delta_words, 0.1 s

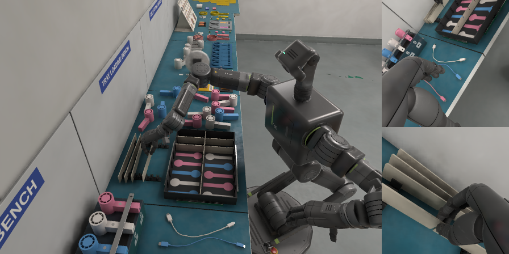R -192 891 888, -9 100 1, -99 -9 10, 0, tips 15 41 124, 24 54 125, 9 54 125, -10 40 62, -21 40 56. L 346 706 404, 0 100 0, 82 0 -57, 96, tips 15 12 123, 21 -106 124, 4 -106 125, -13 -107 122, -28 -104 102. Base. Camera 1736, 0 64 77, 100 0 0

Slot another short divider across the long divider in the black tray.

R right 7 up 40 ccw 2t502525488i497488495m497489494r500500498l500500499 L right 0 B500500500
